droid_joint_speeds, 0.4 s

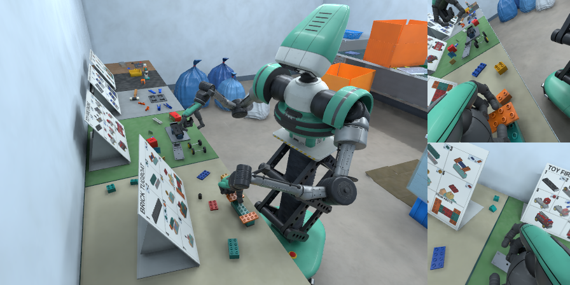R joints 5 43 21 132 54 -88 36, 442 -301 156, 7 34 -94, 98 -19 0, 30, tips 16 16 107, 16 78 107, 7 43 74, -10 40 66, -21 39 59. L joints 49 28 -38 88 81 -93 -54, 468 80 43, -13 2 -99, 12 99 0, 16, tips 18 -25 107, 18 -67 108, 6 -45 63, -10 -42 56, -22 -42 51. Torso joints 230. Base. Camera 955 679 754, -46 -72 -51, -84 54 0

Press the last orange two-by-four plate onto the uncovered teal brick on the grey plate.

[0.00, 0.00, 0.00, 0.00, 0.00, 0.00, 0.00, 0.69, 0.000, 0.000, 0.000, 0.000, 0.000, 0.000, 0.000, 0.000, 0.000, 0.000, 0.000, 0.000, 0.000, 0.000, 0.000, 0.03, 0.01, -0.02, -0.06, 0.02, -0.07, -0.06, 0.99, 0.000, 0.000, 0.000, 0.000, 0.000, 0.000, 0.000, 0.000, 0.000, 0.000, 0.000, 0.000, 0.000, 0.000, 0.000, 0.000, 0.000, 0.000, 0.000]
